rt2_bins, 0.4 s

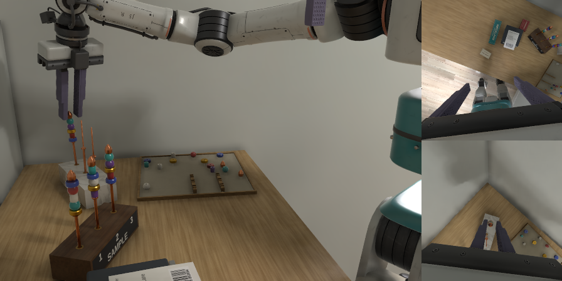R 406 -742 176, 2 -26 -97, -100 -7 0, 25. L 369 -51 403, 0 0 -100, 0 -100 0, 128. Base. Camera 770 158 416, -63 -71 -32, -75 66 0

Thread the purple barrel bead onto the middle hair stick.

0 117 135 156 129 128 128 214 128 128 128 128 128 128 0 128 128 128
